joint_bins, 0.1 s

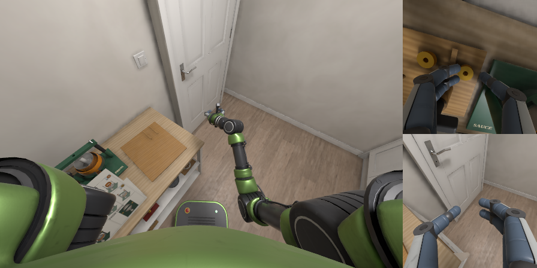R joints -12 5 109 38 -56 71, 660 -56 239, 87 3 -49, 5 -100 1, 33, tips 0 -26 145, 12 24 147, -12 25 146. L joints 81 41 39 39 -89 69, 244 805 39, 3 7 -100, 91 -41 0, 35, tips 0 26 146, 12 -25 146, -12 -26 147. Torso joints 698. Base. Head 2 58. Camera 101 5 869, 53 2 -85, 3 -100 0

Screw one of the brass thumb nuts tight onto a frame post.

128 128 128 128 128 128 67 128 128 128 128 128 128 128 128 128 127 128 129 128 128 129 73 128 128 128 128 128 128 128 128 128 128 128 128 128 128 128
